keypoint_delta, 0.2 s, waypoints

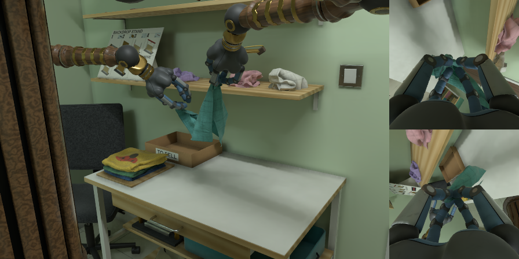R 84 157 1170, -14 68 72, -60 52 -61, 5, tips 0 -13 174, 10 -3 172, -1 11 172, -10 1 172. L -52 258 1296, 67 67 31, 13 -53 84, 18, tips 0 20 178, 18 1 177, 0 -18 177, -18 0 177. Base. Camera 617, -1 28 96, 100 4 0

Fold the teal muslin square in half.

R500495502495504495501499500t500513491i481503487m501480486r520499487 L498502501504491511500508484t500507501i509499502m500491502r491500502 B500500500
